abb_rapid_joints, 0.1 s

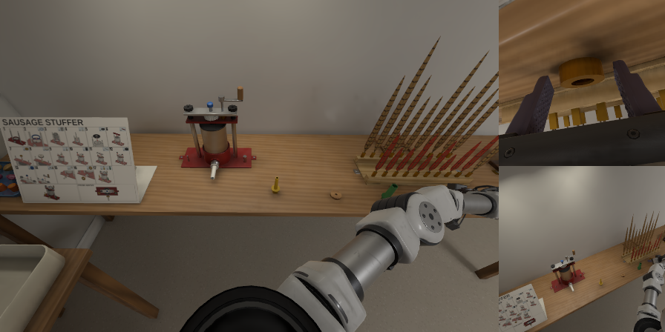R joints 48 88 120 33 112 59 96, 711 -662 21, 68 -17 -71, 25 97 1, 62. Torso joints 601. Base. Camera 251 1 616, 71 1 -70, 1 -100 0
MoveAbsJ [48.4,88.3,120.1,33.0,112.1,59.4,96.4], vmax, fine, tool0;
g_MoveTo 62.3;
Set_torso [601.3];
Set_base [0.0,0.0,0.0];

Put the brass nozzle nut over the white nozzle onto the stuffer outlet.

MoveAbsJ [49.1,87.3,119.9,30.6,111.9,58.5,97.7], vmax, fine, tool0;
Set_base [0.2,0.0,0.0];
